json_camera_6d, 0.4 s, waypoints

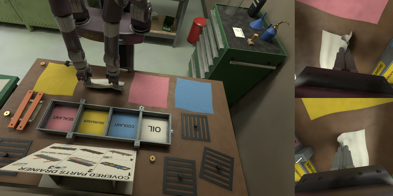R -366 -96 920, -8 53 84, 8 -84 54, 4. L -195 -79 925, -8 53 85, -8 84 -53, 6. Base. Camera 812, 8 -53 -85
{"right": {"position": [-0.366, -0.096, 0.920], "rotation": [-0.993, -0.114, -0.022, 0.084, -0.840, 0.536], "gripper": 0.004}, "left": {"position": [-0.195, -0.079, 0.925], "rotation": [0.993, 0.113, 0.027, -0.082, 0.843, -0.532], "gripper": 0.006}, "base": [0.000, 0.000, 0.000]}

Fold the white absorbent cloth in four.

{"right": {"position": [-0.369, -0.068, 0.926], "rotation": [-0.993, -0.115, -0.022, 0.085, -0.838, 0.539], "gripper": 0.001}, "left": {"position": [-0.199, -0.051, 0.931], "rotation": [0.993, 0.113, 0.027, -0.081, 0.841, -0.535], "gripper": 0.005}, "base": [0.000, 0.000, 0.000]}
